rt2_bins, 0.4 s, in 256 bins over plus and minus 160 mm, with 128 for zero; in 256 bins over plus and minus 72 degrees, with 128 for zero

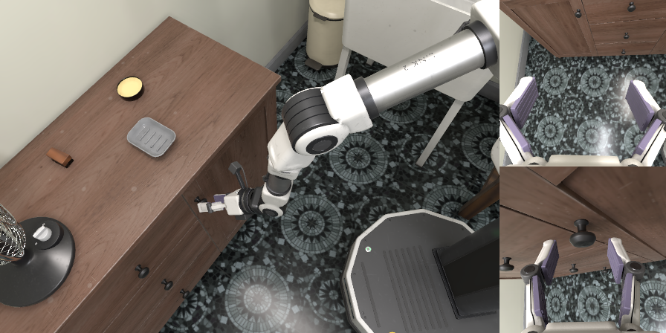R 679 -260 676, 80 -29 -53, -60 -51 -62, 57. L 656 261 1051, 64 -35 -68, -66 -71 -26, 96. Camera 536 122 1638, 2 -44 -90, -99 13 -8

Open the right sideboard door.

0 147 122 115 127 127 128 113 128 128 128 128 128 128 0
